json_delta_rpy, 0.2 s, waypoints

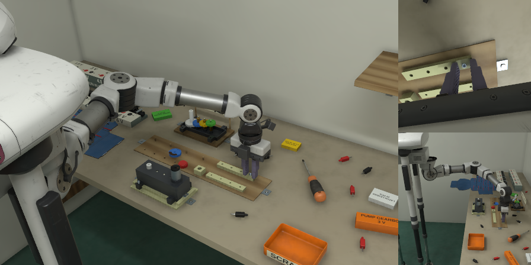R 771 -238 28, -1 -1 -100, -14 -99 1, 21. Camera -229 -677 892, 72 44 -55, 49 -87 -6

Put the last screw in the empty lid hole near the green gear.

{"arm": {"position": {"x": -0.2, "y": 0.3, "z": 0.0}, "rotation": {"roll": 0.0, "pitch": -0.6, "yaw": 0.5}, "grip": 0.00}}
